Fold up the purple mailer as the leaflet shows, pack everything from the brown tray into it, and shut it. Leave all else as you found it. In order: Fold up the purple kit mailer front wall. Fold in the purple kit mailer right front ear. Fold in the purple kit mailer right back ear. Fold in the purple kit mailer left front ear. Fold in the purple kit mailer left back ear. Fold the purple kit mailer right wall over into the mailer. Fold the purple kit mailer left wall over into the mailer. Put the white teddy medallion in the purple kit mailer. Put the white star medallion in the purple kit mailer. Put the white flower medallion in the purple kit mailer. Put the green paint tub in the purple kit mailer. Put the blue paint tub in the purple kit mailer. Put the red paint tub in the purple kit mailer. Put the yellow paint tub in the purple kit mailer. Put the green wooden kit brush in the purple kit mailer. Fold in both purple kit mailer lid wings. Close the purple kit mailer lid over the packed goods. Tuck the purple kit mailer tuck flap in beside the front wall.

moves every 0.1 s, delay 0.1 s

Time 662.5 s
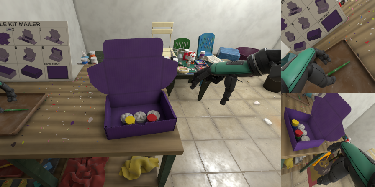C540 R557571334489599508424486564088t515495624i524598626m506598625r490540566l478539560e615567252 L369591341500600501510501401045t515483625i524423626m506424626r490460566l479461559e375551233 E498526

Lt500524498i493479497m500525459
Lt501517497i495485496m501513468
hold
Li499497499m501502493
Lm500500495
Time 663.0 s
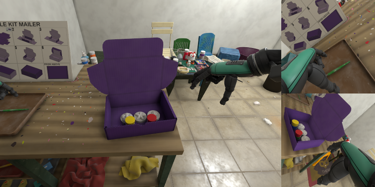C540 R557571334489599508424486564088t515495624i524598626m506598625r490540566l478539560e615567252 L369591341500600501510501400069t515510623i516396624m506456580r490460566l479461559e375551233 E498526

hold
L500501500t499492502i499509502
L500504500500501500500t500486502i500515502
L500507501t500485499i500517496
L500508501t500489495i500512491
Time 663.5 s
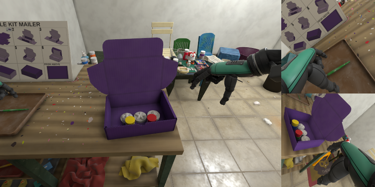C540 R557571334489599508424486564088t515495624i524598626m506598625r490540566l478539560e615567252 L369592342500600501509501400060t515505625i515403625m506457574r490460566l479461559e375551233 E498526

L500509501t500491489i500511484
L500509501500501500500t500489484i501510487
L500508501t501489487i502511492
L500508501t501488493i501510498
L500508500t501490498i501505500
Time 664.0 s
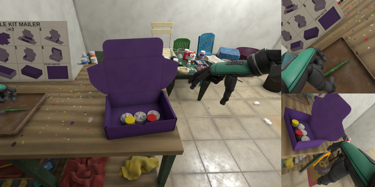C540 R557571334489599508424486564088t515495624i524598626m506598625r490540566l478539560e615567252 L369597342500600501508501400029t516485609i516425608m506457574r490460566l479461559e376553234 E498526

L500507500t500496499i500505500
L500507500
L500507500i500503500
L500506500t500498500
L500503500t501497500
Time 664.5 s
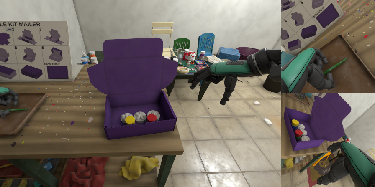C540 R557571334489599508424486564088t515495624i524598626m506598625r490540566l478539560e615567252 L369601342500600501508501400017t516477606i517433608m506457574r490460566l479461559e376554234 E498526

Lt501496500
Lt500499500i500503499m500500499
Lt500499500i500500499m500499500
Lt500499500
Li500499500m500500501
L500501500
L500503500
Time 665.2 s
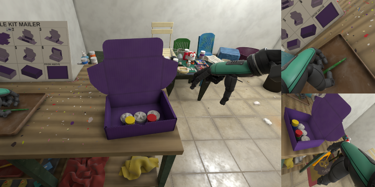C540 R557571334489599508424486564088t515495624i524598626m506598625r490540566l478539560e615567252 L369602342500600501508501400013t517473606i517433607m506456574r490460566l479461559e376554234 E498526

L500504499
L500504499
L500505499
L500499500
L500499500
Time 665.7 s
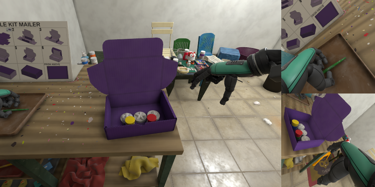C540 R557571334489599509424486564088t515495624i524598626m506598625r490540566l478539560e615567252 L369603343500600502508502400012t517472606i518434607m506457575r490460566l479461559e376555234 E498526

hold
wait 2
Li500500501
Lt500496500i500503500
Lt500495500i500505500
hold
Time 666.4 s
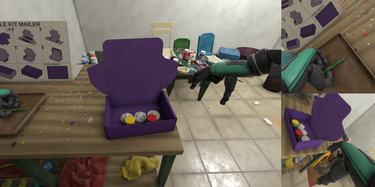C540 R557571334489599508424486564088t515495624i524598626m506598625r490540566l478539560e615567252 L369602342500600501508501400012t517472606i518434608m506457575r490460566l479461559e376555234 E498526

Li500505500
Li500505500
Lt500499500
Lt500497500i500505500
Lt500497500i500505500
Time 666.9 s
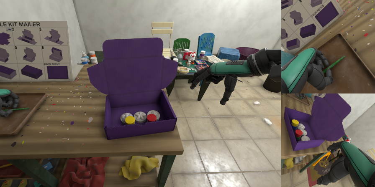C540 R557571334489599508424486564088t515495624i524598626m506598625r490540566l478539560e615567252 L369602342500600501508501400004t517467606i518441608m506457574r490460566l479461559e376555234 E498526

Lt501496500i501505500
Li501505500
Lt500500499i500501499
L500501499t500498497i500503497m500500498r500500498l500500498
Lm500500497r500500497
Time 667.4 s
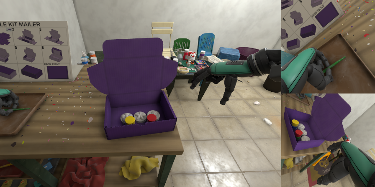C540 R557571334489599508424486564088t515495624i524598626m506598625r490540566l478539560e615567252 L369602343500600501508501400000t517465607i519446608m506457574r490460566l479461559e376555234 E498526

L500501500t501496499i501504499m500500497r500500497l500500497
Lm500500497r500500497
Lt501496499i501504499m500500497r500500497l500500498
Lt500495498m500500497r500500497l500499498
L500502500i500504498m500500497l501499498
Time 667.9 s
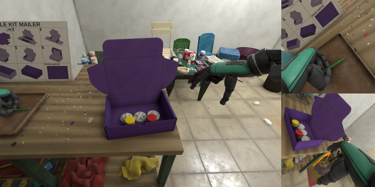C540 R557571334489599509424486564088t515495624i524598626m506598625r490540566l478539560e615567252 L369602343500600501508501400000t518464606i519447608m506457570r490460562l479460556e376555234 E498526

hold
Lt501494498i501505498m500500497r500499498l500499498
hold
L500501500
Lt501494497i501506497m500499498r500499498l500499498
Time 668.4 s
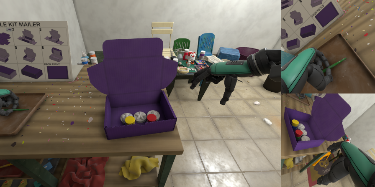C540 R557571334489599509424486564088t515495624i524598626m506598625r490540566l478539560e615567252 L369602343500600501508501400000t517464606i520447608m506456565r490459558l478459553e376555234 E498526

hold
hold
L500492500t501494498i500505497m500499499r499499499
L501481500
L509469499t501495498
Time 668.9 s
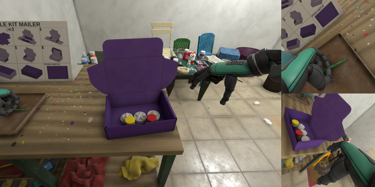C540 R557571334489599508424486564088t515495624i524598626m506598625r490540566l478539560e615567252 L369602342500600501508501400000t517464606i520447608m506455563r490458556l478458551e376555234 E498526

L520465498i500505497
L538469497
L553475497500499500500r500499500
L562480496t501496498
L563480496499499500500i501504497
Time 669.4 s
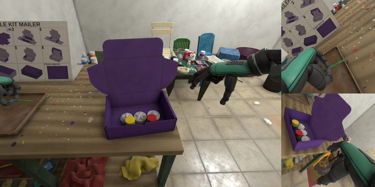C540 R557571334489599508424486564088t515495624i524598626m506598625r490540566l478539560e615567252 L383587341500600501509502400000t518464606i519447608m506455563r490457556l478458551e375551233 E498526

L562481495499499500500
L562483493500499500500
L562489487500499500500
L562494482
L562498479500499499500e512511519
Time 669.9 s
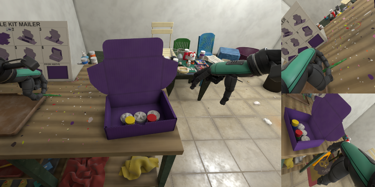C540 R557571334489599508424486564088t515495624i524598626m506598625r490540566l478539560e615567252 L416578338499600501511502401000t518464606i519446608m506455563r490457556l478458551e379556242 E498526

L562499479e516512524
L562500481499499500500e522515530
L562501486499499500500e530517537
L563500495e538516543
L565500503499499500500e545513545
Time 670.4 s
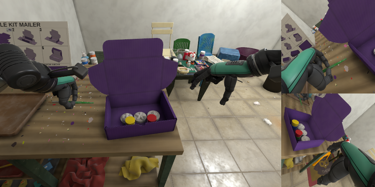C540 R557571334489599509424486564088t515495624i524598626m506598625r490540566l478539560e615567252 L448578328500600501513501401000t518464606i519446608m506455563r490457556l478458551e389564255 E498526

L566499508e551508544
L566499509500499500500e553503539
L565500508e553501534
L563501508501499500500e553498528
L553509507e544500518
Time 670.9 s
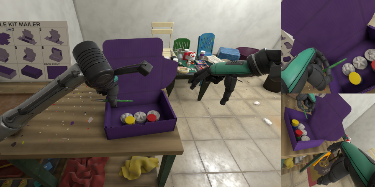C540 R557571334489599508424486564088t515495624i524598626m506598625r490540566l478539560e615567252 L482578331500600500514500401000t518464606i519446608m506455563r490457556l478458551e415567277 E498526

L541519505e531504508
L522533502
L507542500500500499500
L499537500
L498524500
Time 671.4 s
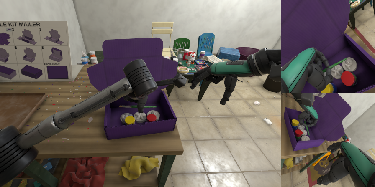C540 R557571334489599508424486564088t515495624i524598626m506598625r490540566l478539560e615567252 L500590334499600501515501401000t518464606i519446608m506455563r490457556l478458551e428571280 E498526

L499511500
hold
hold
L500500500
Lt500497499i501504498
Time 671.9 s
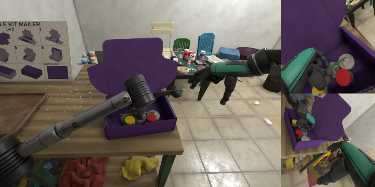C540 R557571334489599509424486564088t515495624i524598626m506598625r490540566l478539560e615567252 L499597334500600501515501401000t518464606i519446608m506455563r490457556l478458551e427574278 E498526

Lt500499499i500501499
Lt500501500i500499500
Lt500501500i500498500
Lt500502500i500498500
Lt500503500i499497500m500500501
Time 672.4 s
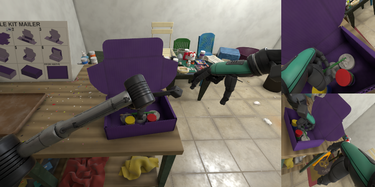C540 R557571334489599508424486564088t515495624i524598626m506598625r490540566l478539560e615567252 L499597334500600501515501401000t518465606i519445608m506455563r490457556l478458551e427574278 E498526

Lt500508500i499490500m500501505r500500503l500500503
Lt500506500i499491500m500500506r500502506l501502505
Lt500503500m500500506r500501504l501503506
Lm500500505r500502505l500501503
L500496500m500501504l500500502
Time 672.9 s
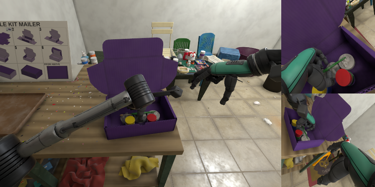C540 R557571334489599508424486564088t515495624i524598626m506598625r490540566l478539560e615567252 L499597334500600501515501401012t518472606i518435608m506455569r490458561l479460556e427574278 E498526

L500479500m500501504r500502503l500500502
L499460499r500500502e504483511
L498454498500503500500r500500502e501480511
L495459496500508500500l501500501
L488473494500516500500
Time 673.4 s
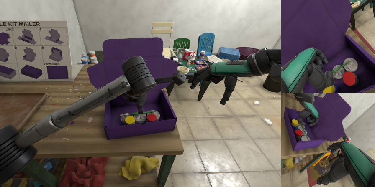C540 R557571334489599508424486564088t515495624i524598626m506598625r490540566l478539560e615567252 L499584333500600501514501401011t518472606i518435608m506456574r490460565l478460559e428568281 E498526

L482486491500524500500l501501501
L479494489499529500500
L479494488499530500500
L479494487499530500500
L479494487500530500500
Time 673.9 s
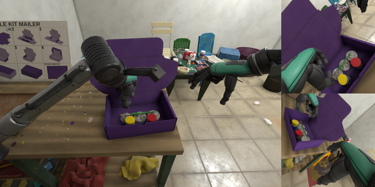C540 R557571334489599508424486564088t515495624i524598626m506598625r490540566l478539560e615567252 L492576329500600501478501402011t518472606i518435608m506456574r490460566l479461560e414567277 E498526

L479495488499530499500
L479495489499530499500e474495482
L479495489499530500500
L479494488499531500500
L480494488499531500500
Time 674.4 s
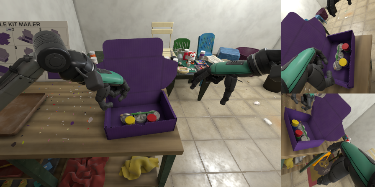C540 R557571334489599509424486564088t515495624i524598626m506598625r490540566l478539560e615567252 L480573323500600501427500431011t518472606i518435608m506456574r490460566l479461560e400565267 E498526

L480494488499530500500
L479495488499530500500
L480495489499528500500
L487497493499518500500
L495499497499507500500
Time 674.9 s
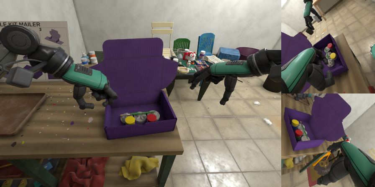C540 R557571334489599508424486564088t515495624i524598626m506598625r490540566l478539560e615567252 L470570316500600501402500478011t518472606i518435608m506456574r490460566l479461560e395564263 E498526

hold
hold
B500499501
B500491509
B501477522
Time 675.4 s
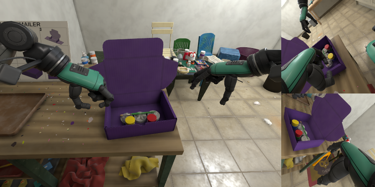C540 R557571334489599508424486564088t515495624i524598626m506598625r490540566l478539560e615567252 L468570316500600500401500484011t518472606i518435608m506456574r490460566l479461560e395564263 E498526

B503463534
B504458538
B503461536
L499500501 B501473526
hold
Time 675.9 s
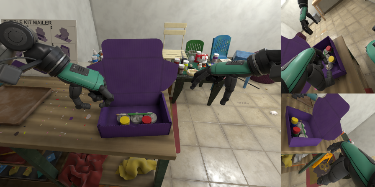C540 R557571334488599508424486564088t515495624i524598626m506598625r490540566l478539560e614567252 L468570316499600500401499484011t518472606i518435608m506456574r490460566l479461560e394564263 E498526

hold
hold
hold
hold
hold
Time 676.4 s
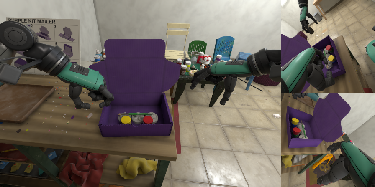C540 R557571334489599508424486564088t515495624i524598626m506598625r490540566l478539560e615567252 L468570316500600500401500484011t518472606i518435608m506456574r490460566l479461560e395564263 E498526

hold
hold
hold
hold
hold
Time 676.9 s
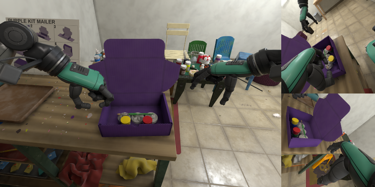C540 R557571334489599508424486564088t515495624i524598626m506598625r490540566l478539560e615567252 L468570316500600500401500484011t518472606i518435608m506456574r490460566l479461560e395564263 E498526

Lt500501502i499497503m500500501
Lt500509511i499488512m499498515
Lt499523518i501473517m498485536
Lt499533514i505467511m499453546
Lt498530506i506477504m501442533
Lt498518499i505491500m502459512
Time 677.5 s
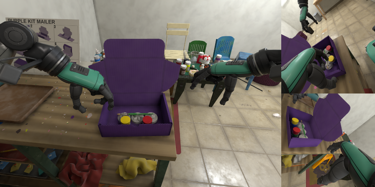C540 R557571334489599508424486564088t515495624i524598626m506598625r490540566l478539560e615567252 L468570316500600500401500484055t517494624i519407625m504440613r490460566l479461560e395564263 E498526

Li503495499m501478501
Li501497499
Rt500501500 Lt500498501i500499500m500501500
R491485498502505501500t500506500i500495500m500494500 L500501502500501500500t500490501i500509501m500510500
R476464496504514503500t500512500i500489500m500489500 L499502507500503500500t500485501i500515501m500512500
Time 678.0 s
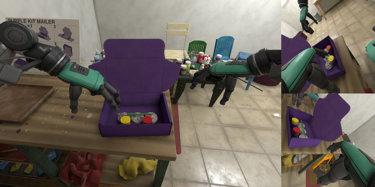C540 R557571334489599508424486564088t515495624i524598626m506598625r490540566l478539560e615567252 L468570316500600500401500484096t515511623i524395624m506395625r490460566l479461560e395564263 E498526

R466448495506520503500t500512500i500489500m500488500 L498503510500505500500t500487500i500513500m500512500
R462444494507521504500t500511500i500489500m500488500 L497503510500505500500t500489500i500510500m500512500
R462443494507521504500t500511500i500489500m500488500 L497503510500505500500t500487500i500511500m500512500
R463444494506522504500t500510500i500489500m500490500 L498503511500505500500t500486500i500512500m500512500
R462448498506521504500t500503500i500495500 L498504510500504500500t500494500i500511500m500511500
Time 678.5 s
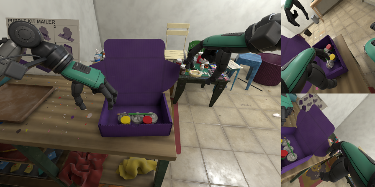C540 R543550332488597521446476580058t515510625i524584626m506583626r490540566l478539560e611561263 L468571320500600500400500490065t515493624i523413626m506413625r490460566l479461560e398564266 E498526

R460456503506519504500t500502500i500496500 L499504508500504500500t500497500i500505500m500505500
R458469514505517502500t500499500i500499500 L500504506t500498500i500503500m500503500
R457483526503514501500t500507499i500495499m500496499r500500499l501500499 L500504503t500497500
R457493534502512500500t500502500i500499500m501500500r501500500l501500500 L500506501501500500500i500503499m500503499r500500499
R457497537502511500500t500505499i500497499m500498499 L501506500t500491499i500506499m500506499r500500497l500500498
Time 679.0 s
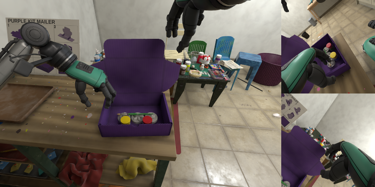C540 R523528336492594534477465591043t515516625i524575626m506575626r490540566l478539560e591548284 L467573324500600500400500497043t515483624i523425626m506425625r490460566l479461560e400564268 E498526

R456498537502511500500t500499500i500502500m500502500r500500501 L502506500t500499500i501500500m501500500r500499500l500499500
R456499538502511500500m500501500 L502505499i500498500r500500501
R467500528502508500500 L501504499l500500501
R485501514 Li500499500m500499500
R498501504
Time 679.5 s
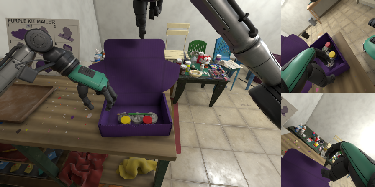C540 R500525355499593537497463593040t515519624i524574625m506574625r490540566l479539560e567539293 L468576324500600500400500497039t515480624i524426625m507426625r490460566l479460560e400565267 E498526

hold
hold
hold
hold
R500499500 L500500500
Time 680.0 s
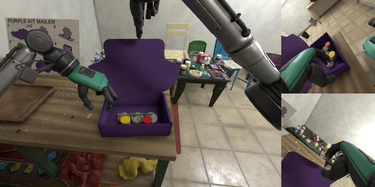C540 R499526357499593538497462593040t515519624i524574625m506574625r490540566l479539560e566540293 L468577324500600500400500497039t515480624i524426625m507426625r490460566l478461560e400566267 E498526

hold
hold
hold
R500510498 L500511500
R500519497 L501522499
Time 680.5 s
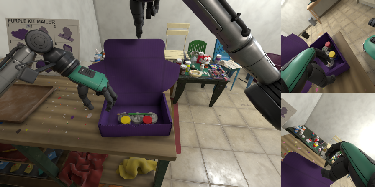C540 R499526357499593538497462593040t515519624i524574625m506574625r490540566l479539560e566539293 L468577324500600500400500497039t515480624i524426625m507426625r490460566l478461560e400566267 E498526

R500525497 L501529499
R501522498 L501526500
R501515498 L500516500
L500505499
L500500499
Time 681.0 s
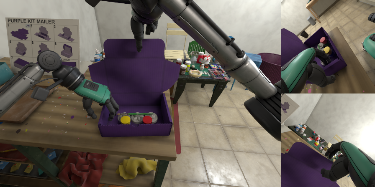C540 R499536355499593538497462593040t515519624i524574625m506574625r490540566l479539560e569546292 L468588324500600500400500497039t515480624i524426625m507426625r490460566l479461560e399570264 E498526

hold
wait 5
R501499500t500505500i500496500m500495500 Lt500495500i500504500m500505500
hold
Ri500496500m500495500 Lt500495500i500504500m500505500
Rt500504500i500496500m500495500 Lt500496500i500504500m500505500
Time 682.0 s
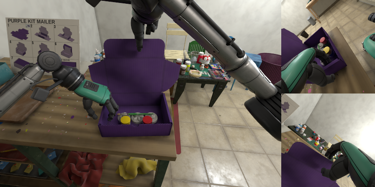C540 R499536355499593538497462593035t515522624i524572625m506572625r490540566l479539560e569546292 L468588324500600500400500497035t515478624i524428625m507428625r490460566l479461560e399570264 E498526

Ri500496500m500495500 Lt500496500i500504500m500505500
Rt500503500i500496500m500495500 Lt500496500i500504500m500505500
Rt500503500i500496500m500495500 Lt499496500i500504500m500505500
Rt500504500i500496500m500495500 Lt499496500i500504500m500505500
Ri500496500m500495500 Lt500496500i500504500m500505500
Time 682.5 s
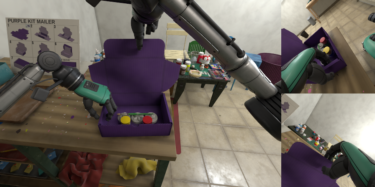C540 R499536355499593538497462593022t515527624i524566625m506563625r490540566l479539560e569546292 L468588324500600500400500497020t515471624i524435625m507437625r490460566l479461560e399570264 E498526

Rt500504500i500495500m500495500 Lt500495500i500504500m500505500
Rt500504500i500495500m500495500 Lt500495500i500504500m499500500
Rt500504500i500495500m500495500 Lt500495500i500504500m500499499
Rt499504500i500495500m500495500 Lt500495500i500504500
Rt499504500i500495500m500495500 Lt500495500i499500500
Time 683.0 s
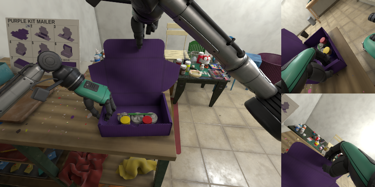C540 R499536356499593538497462593010t516532624i524559625m506556625r490540566l479539560e569546292 L468588324500600500400500497009t515465625i524440625m506440626r490460566l478461560e399570264 E498526

Rt500504500i500495500 Lt500495498i499503499m500503499r500500499
Rt500501500i500497500m500499499 Lt501489495i498506497m499506498r500500497l501500497
Rt501506498i499498499m499496498r500500499l500500499 Lt502484493i498510496m499509497
Rt501513495i498496497m499493496r500500497l500500497 Lr500500497
Rt502517494i498494497m499491496 Lm500507497r500500497l501500497
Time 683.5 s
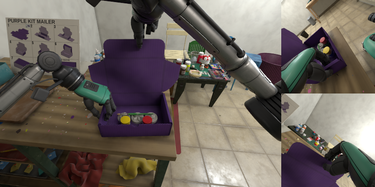C540 R499536355499593538497462593002t515536624i524553626m506552626r490540566l479539560e569546292 L468589324500600500400500497005t515461624i523442625m506441624r490460564l479461557e399570264 E498526

Rt502515494m500491495r500500497l501500497
Rt502515495i499494498r500500497l501501497 Lr500500497
Rr500500497 Lr500500497l500500498
Rm498491495r500500497l500500498
Rr500500497l500500498
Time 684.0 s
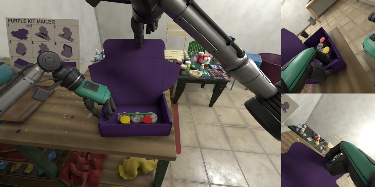C540 R499536355499593537497463593000t515538624i523552625m508552625r490540562l479540555e569546292 L468589324500600500400500497005t515461624i523442625m507442624r490460560l479461554e399570263 E498526

Lr500499498l500499498
Rr500501498l500501498
hold
Li499508498r499499499l500499499
Rr499501499l500501499
hold
Lt501485494r500498499l500499500
Rt501515495m499490495r500501499 L501499499
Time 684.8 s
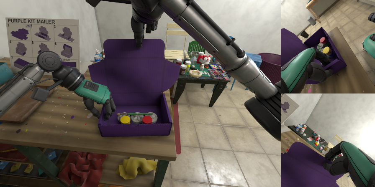C540 R499536355499593537497463593000t515538624i523552625m507552625r490542557l478542551e569546292 L468588324500600500400500497005t515462624i523442625m507442624r490459556l478459551e399570263 E498526

R500499499501500500500
R500500495508500500500
R500501491515500500500e515509495 L500499500
R501502489519500501500e518511494
R501503489519500501500e517512493
R500505490519501500500e515513493
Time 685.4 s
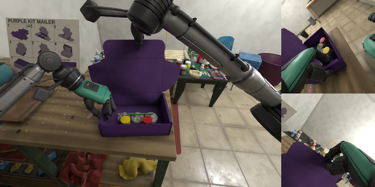C540 R499536353498585553497447585000t515538624i523553625m508552626r490542556l478542551e574549291 L468588324500600500400500497005t515462624i523442625m507442624r490457556l478458551e399570264 E498526

R500505490519501500500
R500507489519500500500
R501509489519500500500t501514494m497488493r500501499
R501511490519500500500
R501513492519500500500t501512496
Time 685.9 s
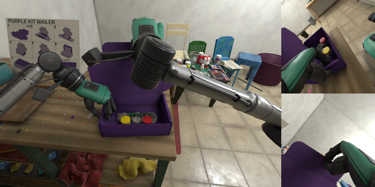C540 R499537349498565576498424565000t515539624i523555626m508553626r490542556l478542551e581556287 L468589324500600500400500497005t515462624i523442625m507442624r490457556l478458551e399570264 E498526

R501515493518500500500i498489496e510512492
R501518493518501500500e508512492
R501521495518501500500e506513492
R501523496519501500500t501509496m502486492e504514492
R501524498519501500500
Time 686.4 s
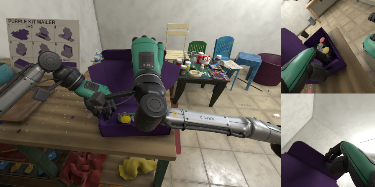C540 R499541344497532595499405532000t514541623i523554625m503554626r490543556l478542551e586562283 L468589324500600500400500497005t515462624i523442625m507442624r490457556l478458551e399570264 E498526

R501525499518501500500
R501526502516500500500t501511496i499494497
R501526504513500500500
R501519505508500500500
hold
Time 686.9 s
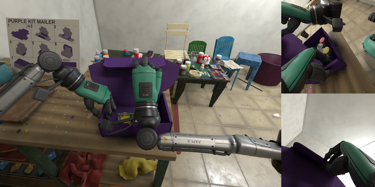C540 R499550343496502600500400502000t514538623i523552624m502552625r490543556l478542551e586569280 L468588324500600500400500497005t515462624i523442625m507442624r490457556l478458551e399570264 E498526

hold
hold
R501501501498501500500t500507498i499498500m502494497 Lt501493498i500504499m500503499
R501499500496501500500t499500500i500500501m500499500 L500499500t501500500i500501500m500501500
R502495500494501500500t500499500i500501500m499501500 Lt500501500i500499500m500499500
